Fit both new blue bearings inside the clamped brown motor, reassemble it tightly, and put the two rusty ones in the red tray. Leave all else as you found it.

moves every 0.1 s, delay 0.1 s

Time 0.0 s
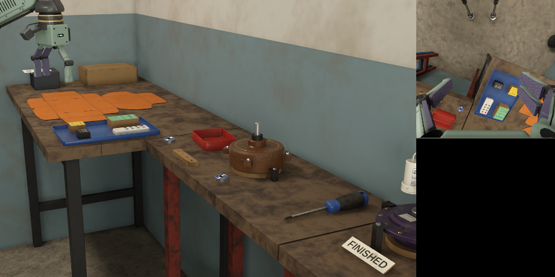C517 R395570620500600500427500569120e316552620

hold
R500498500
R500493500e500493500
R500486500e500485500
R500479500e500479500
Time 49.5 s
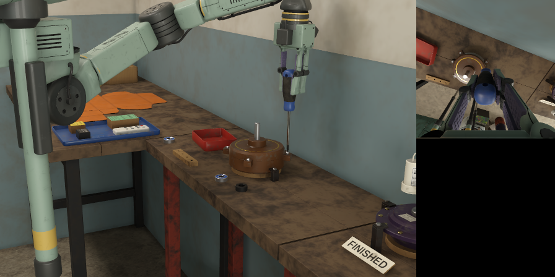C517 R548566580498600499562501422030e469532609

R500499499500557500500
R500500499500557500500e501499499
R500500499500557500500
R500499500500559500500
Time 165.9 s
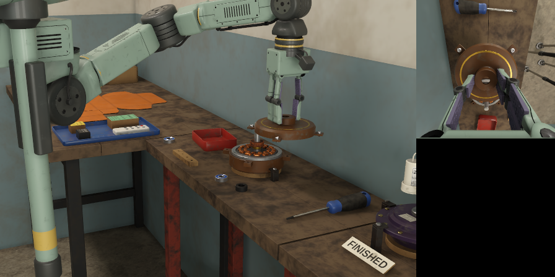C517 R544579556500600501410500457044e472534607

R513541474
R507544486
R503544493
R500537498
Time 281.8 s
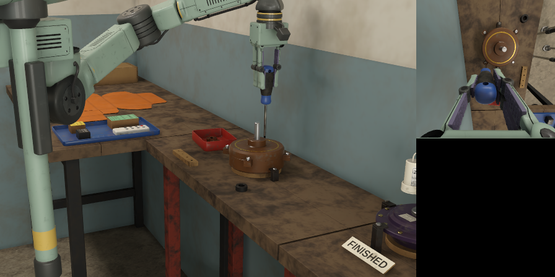C517 R536567604500600502405500470030e453535621

R500501500500557500500
R499501500500558500500
R500501501500558500500e500501501
R500501501500554500500e496495500
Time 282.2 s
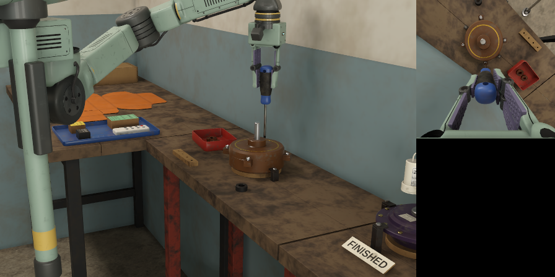C517 R536567604501600502415500553030e452537622

R500501500500534500500
hold
R500501500500502500500
hold
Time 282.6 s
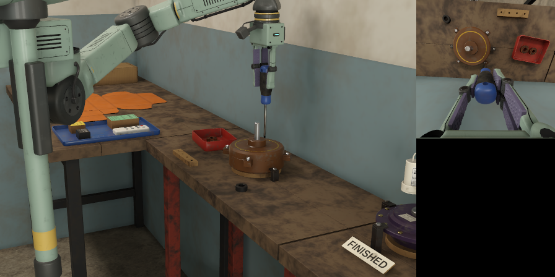C517 R536567604502600501453500588030e451535622

hold
R500498500
R500495500500496500500
R501495500500476500500
R501497499500454500500
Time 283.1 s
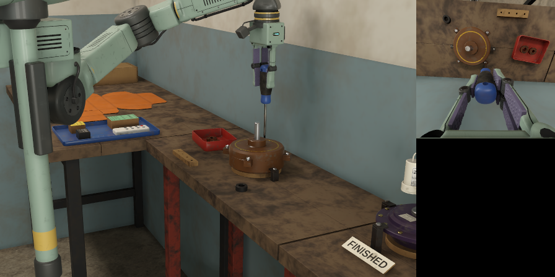C517 R536566604502600501451500587030e451535622

R501499499500444500500
R501499500500443500500
R500500500500442500500
R501500500500442500500
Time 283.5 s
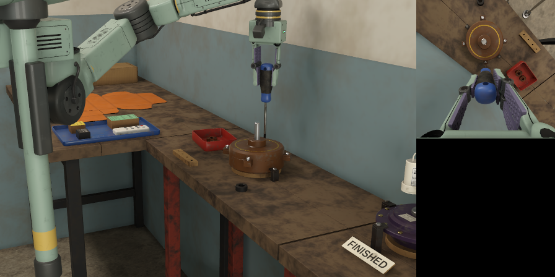C517 R536566604500600502405500530030e451530620

R501499500500441500500e497484493
R501499500500441500500
R500500500500442500500e500498499
R500500501500442499500
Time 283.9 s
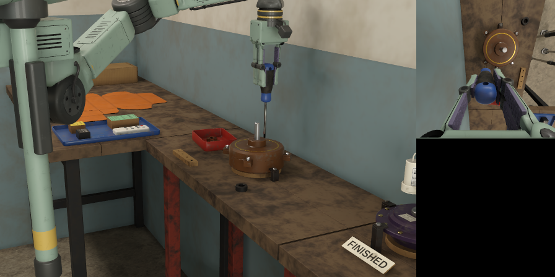C517 R536566604499600501416500446030e450524617

R501500501500442500500e501502500
R500499501500443500500e502502500
R500500500500442500500e500502501
R500500501500441500500e500501501
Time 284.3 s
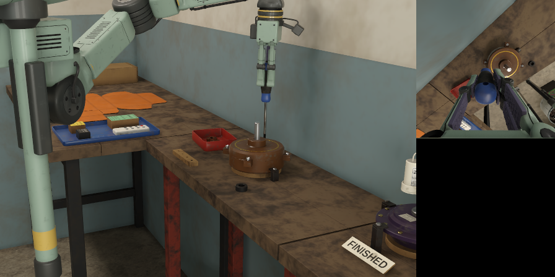C517 R537566604498600500485500401030e451525617

R500500501500443500500
R500500501500442500500e500501501
R499499501500442500500
R499500501500442500500e499504503
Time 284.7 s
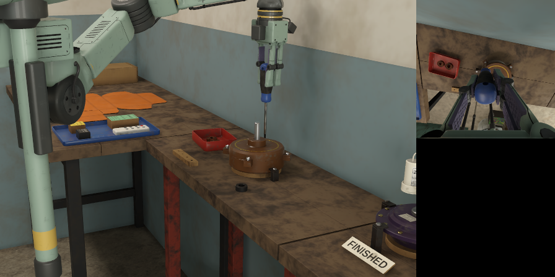C517 R537566604499600499567500425030e450525617

R499500500500443500500
R499500500500442500500e499504503
R499499500500442500500
R499501500499446500500e498500501
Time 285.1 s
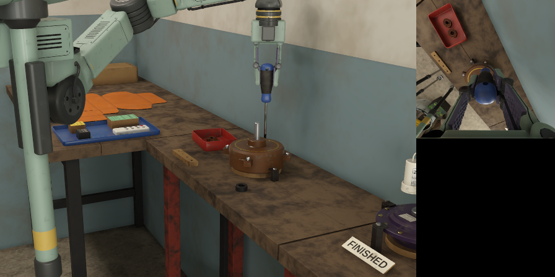C517 R536566605500600498600500502030e449526618

R499502500500467500500e500506503
R500506500500491500500
R500505500500522500500
R501502500500545500500e507514504
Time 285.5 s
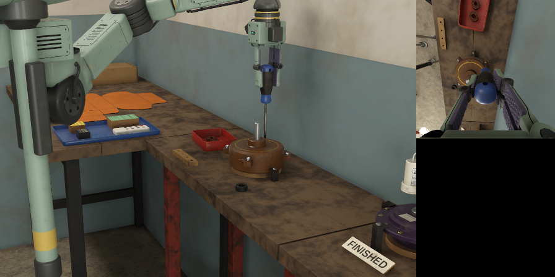C517 R536567605501600498587500550030e448527619

R501501500500556500500e507511503
R501501500500558500500
R501501500500559500500
R501501500500558500500
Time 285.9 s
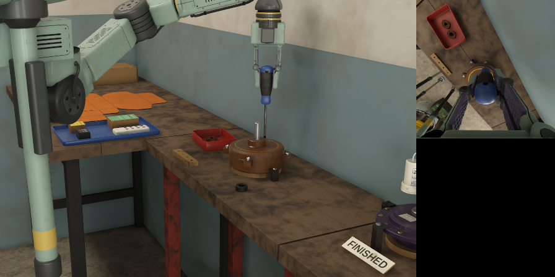C517 R536567605500600499597500477030e451531620

R501501499500557500500
R500501499500558500500
R500501499500559500500e502501499
R500501500499557501500e501497498
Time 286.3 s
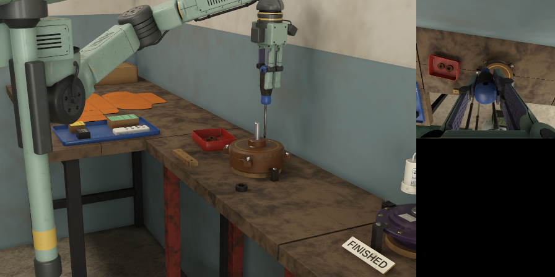C517 R537567604499600500544500410030e454535621

R500501500500558501500
R500501499500557500500
R499501499500558500500e498497500
R500501499500557500500
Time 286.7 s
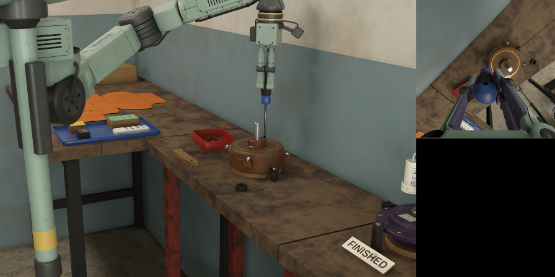C517 R537567604499600501461500408030e454536621

R499501500500558500500
R500501500500559501500e499499500
R499501500500559500500
R499501500500557500500e498503502
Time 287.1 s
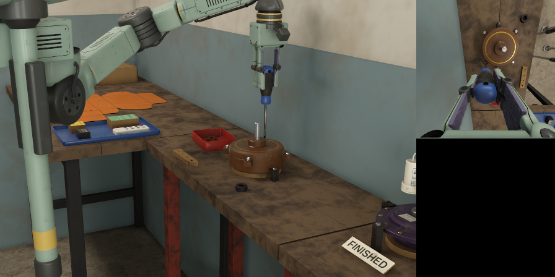C517 R536567604499600502404500471030e453535621

R500501501500558500500e497502502
R500501501500557500500e496497501
R499501500500557500500
R500501500500554500500
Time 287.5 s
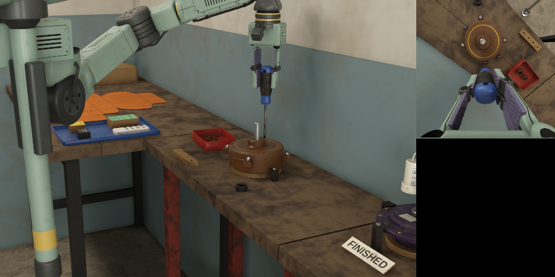C517 R536567604501600501415500553030e452535622

R500501500500534500500
hold
hold
hold
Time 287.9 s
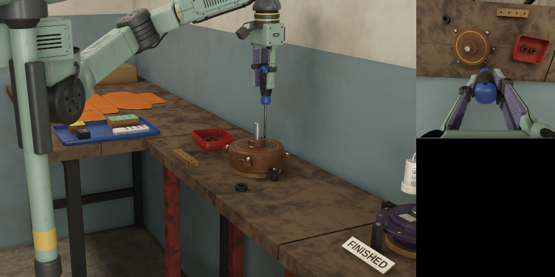C517 R536567604502600501453500588030e452537622

R501498500
R500495500500496500500
R500495500500476500500
R500497499500454500500
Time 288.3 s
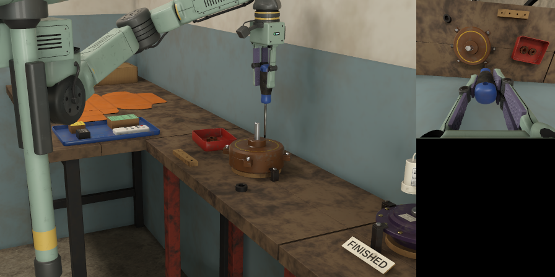C517 R536566604501600501447500585030e452537622

R501499499500444500500
R501499500500442500500
R501500500500443499500
R501500500500442499500
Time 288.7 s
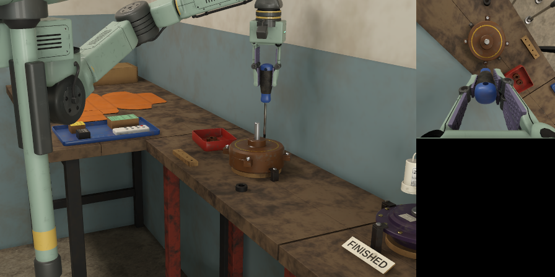C517 R536566604500600502402500518030e452533620

R501500500500443500500
R501499501500443500500
R500499500500442500500
R500499500500442500500
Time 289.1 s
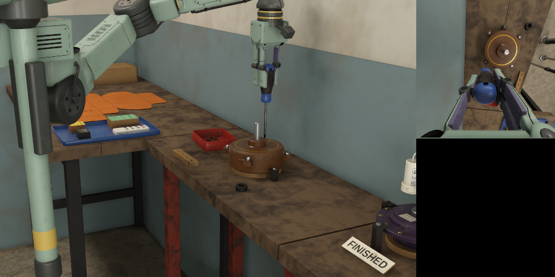C517 R537566604499600502422500438030e451528618

R500500501500442500500e500497498
R501500501500443500500
R500500501500442500500e500501501
R500499501500442500500e499501501
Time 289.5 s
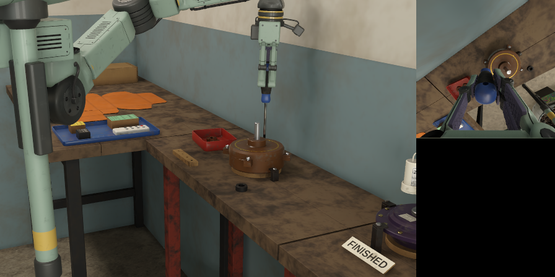C517 R537566604498600500497500400030e451525617

R500500501500443500500e498501501
R499500501500442500500e498501502
R499500500500442500500
R499500500500443500500e498502502
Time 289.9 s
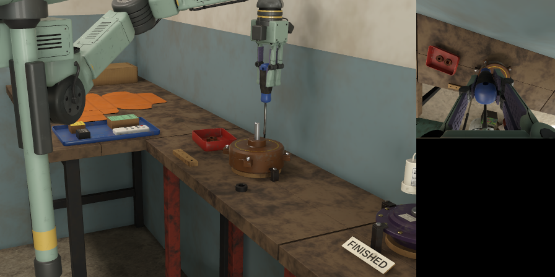C517 R536566605499600498574500433030e450525618

R499499501500442500500e498503502
R499500501500443500500e498504503
R499500500500443500500
R499500499500447500500e499502502
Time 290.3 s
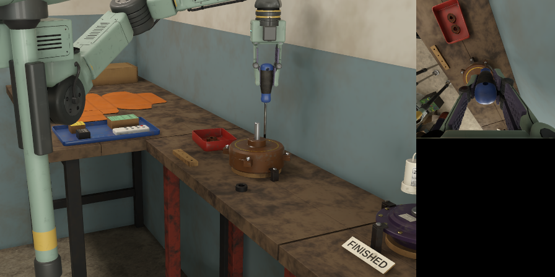C517 R536566605501600498599500513030e449526618

R500502499500467500500
R500506500500491500500
R500505501500522501500
R501502500500546500500e507515505
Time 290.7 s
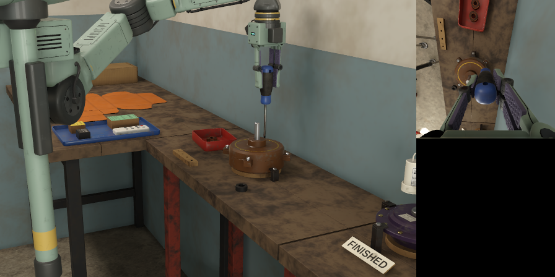C517 R536567605501600499589500546030e448527619

R501502500500556500500
R501502500499558500500e505509502
R501502500499558500500
R501502499500559500500
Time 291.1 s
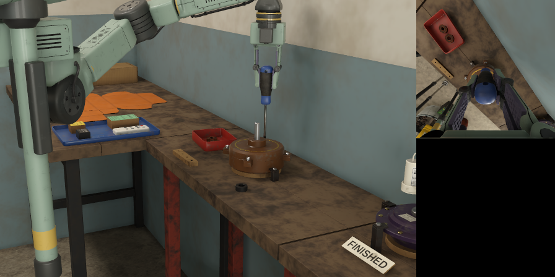C517 R536567605500600498594500467030e451531620

R501502499500558500500
R500502500500559500500
R500502500499558500500
R500502500500559501500e501500499
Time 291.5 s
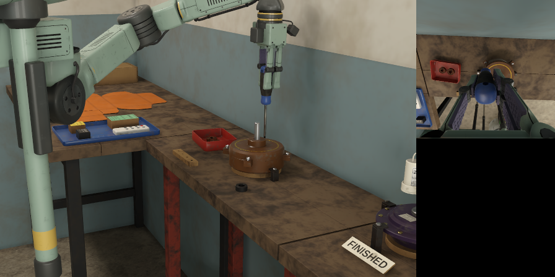C517 R537567604499600500536500407030e453535621

R500502499500559501500
R500502499500559500500
R500502499500559500500e498496500
R500502500500558501500
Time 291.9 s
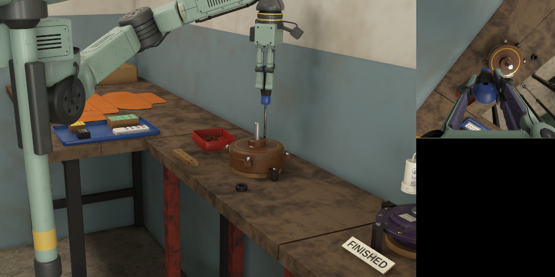C517 R537567604499600501452500412030e454536621

R499502500500559500500
R499502500500558500500e499504502
R499502500500559500500e495497501
R499502500500559500500
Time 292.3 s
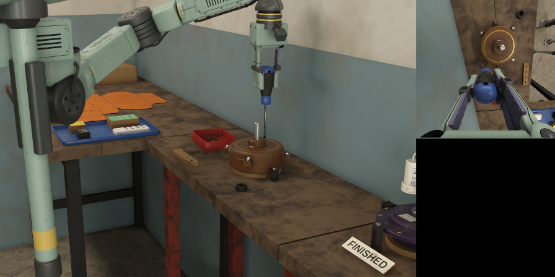C517 R536567604500600502402500481030e453536621

R500502501500557500500
R500502501500558500500e497499501
R500502500500557500500
R500502500500555500500
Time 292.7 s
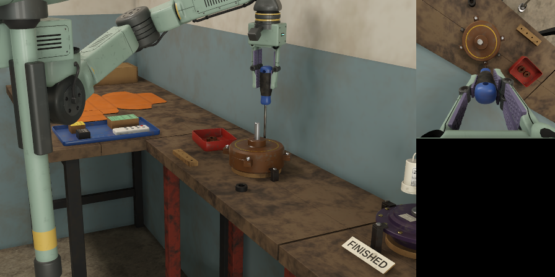C517 R536567604501600501421500562030e452536622

R500502500500534500500
R500502500500513500500
hold
hold
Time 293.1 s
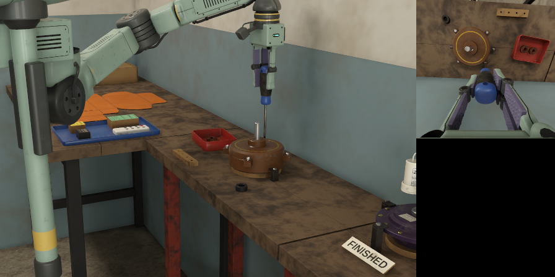C517 R536567604502600501453500588030e452538622

R500498501
R500495500500495500500
R500495500500475500500
R501497499500454500500
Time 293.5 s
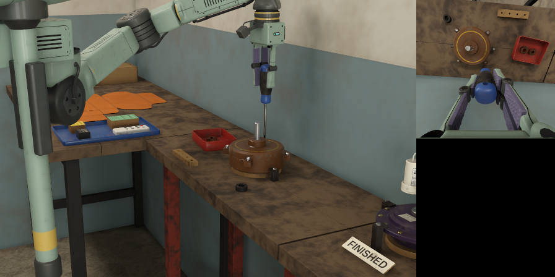C517 R536566604501600501447500585030e452537622

R501499499500445500500e497486496
R501500499500443500500
R501500500500442499500
R501500500500442500500
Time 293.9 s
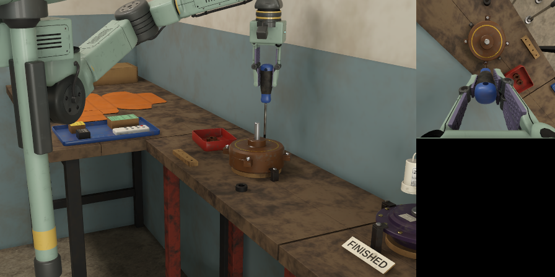C517 R536566604500600502402500519030e451532620

R501499501500442500500
R500499500500442500500
R500500501500441500500
R501500501500443500500e501496497
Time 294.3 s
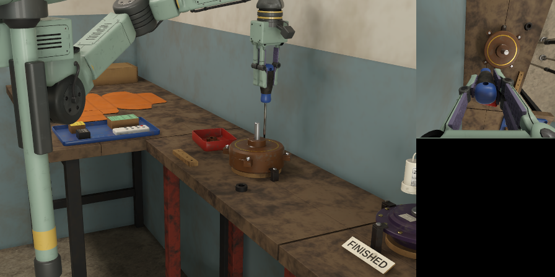C517 R536566604499600501422500437030e451527618

R501499500500443500500
R500500501501442500500e499498499
R499499501501442500500e500503502
R500500501500443500500
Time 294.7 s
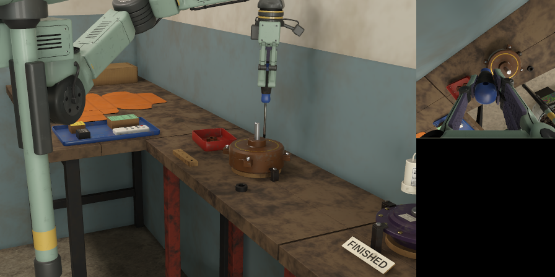C517 R537566604498600500497500400030e451525617

R500500501500442500500e498500501
R500499500500442500500e498500501
R499500500500442500500e498504503
R499500501500441500500e497502502
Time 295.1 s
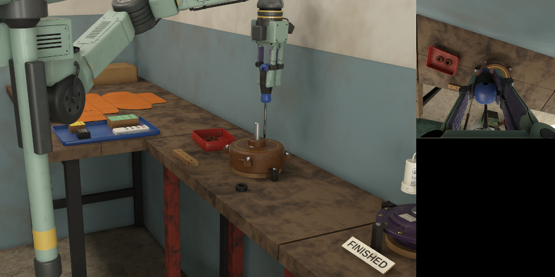C517 R537566604499600499574500432030e450525617

R499500501500441500500e498500501
R499499500500443500500e497500501
R499500500500442500500e497501502
R499501500500446500500e498503503
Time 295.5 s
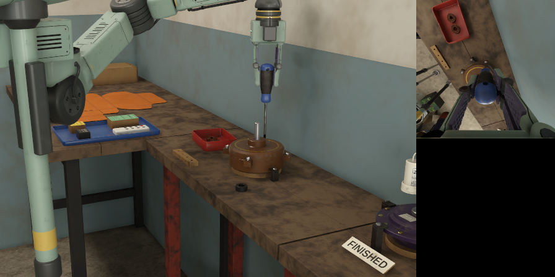C517 R536566605500600498599500512030e449526618

R499503499500465500500
R500505499500492500500
R501504500500522500500
R501502500500546500500
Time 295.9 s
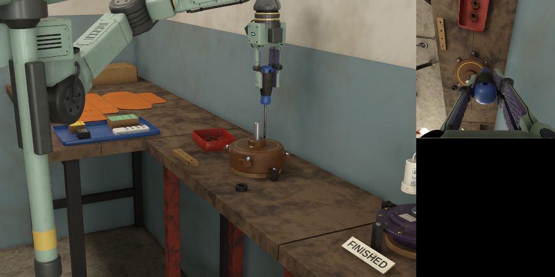C517 R536567605501600499589500546030e448527619

R501502500499557500500
R501502500499558500500
R501502500499558500500
R501502500499559500500
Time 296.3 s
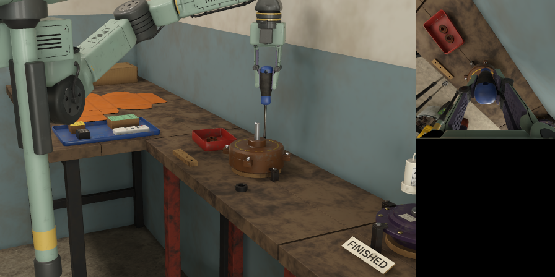C517 R536567605500600499594500467030e451531620

R501502499500559500500
R500502499500559500500
R500502499499558500500
R500502500499559501500e500498499
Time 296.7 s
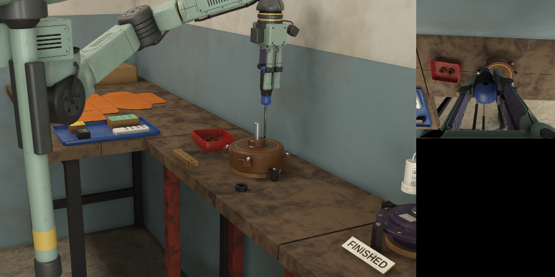C517 R537568604499600500535500407030e453535621

R500502499500558501500
R500502499500559500500
R500502500500558500500e499501501
R500502500499559501500e496497500
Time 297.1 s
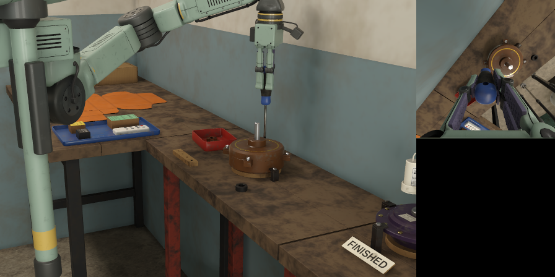C517 R537568604499600501451500413030e454536621

R499502500500557500500
R499502500500559500500
R499502500500559500500e497498501
R499502500500560500500
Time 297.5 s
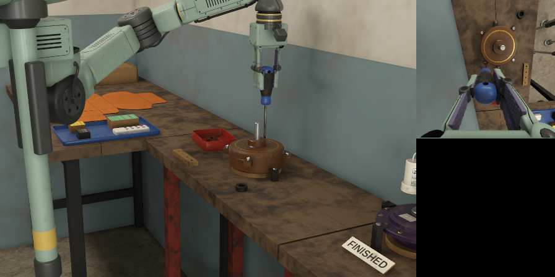C517 R536568604500600502402500479030e453536621

R499502500500559500500
R500501501500557501500e498500501
R500502501500558501500e496496500
R500502501500555500500
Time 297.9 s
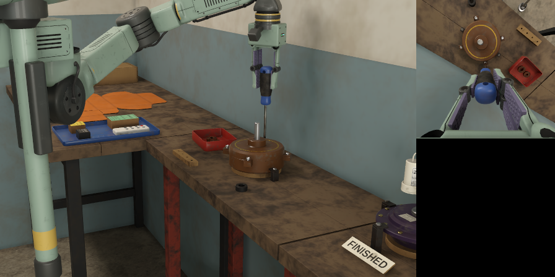C517 R536568604501600501421500562030e452536622

R500502500500534500500
hold
R500501500500502500500
hold
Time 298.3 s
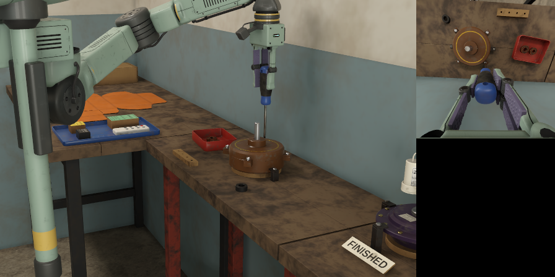C517 R536568604502600501453500588030e452537622

hold
R500498500
R500495500500496500500
R500495500500477500500
R501497499500458500500
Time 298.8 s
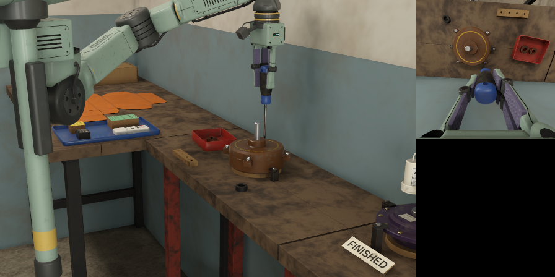C517 R536567604502600501451500587030e452536622

R501499499500449500500
R501500499500447500500
R501500500500446500500
R501500500500447500500
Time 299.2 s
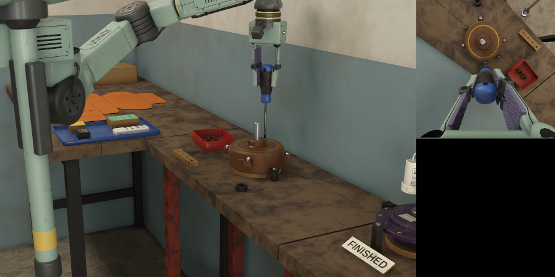C517 R536566604500600502406500535030e451532620

R501499500500447500500
R500499500500447499500
R500500501501446500500
R500500501500446500500
